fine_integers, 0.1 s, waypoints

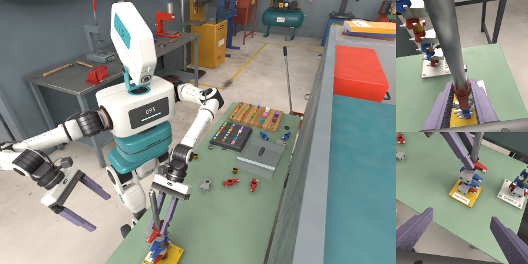R 389 -371 255, 42 41 -81, 70 -72 0, 110. L 540 -242 202, 26 -64 -72, -93 -37 1, 31. Base. Camera 967 -444 917, -61 54 -58, 67 75 0
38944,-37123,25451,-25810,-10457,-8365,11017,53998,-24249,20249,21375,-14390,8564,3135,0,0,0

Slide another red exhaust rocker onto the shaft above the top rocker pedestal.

38931,-37117,25458,-25807,-10459,-8368,11017,53976,-24236,19195,21362,-14454,8674,5635,-4,-2,-2
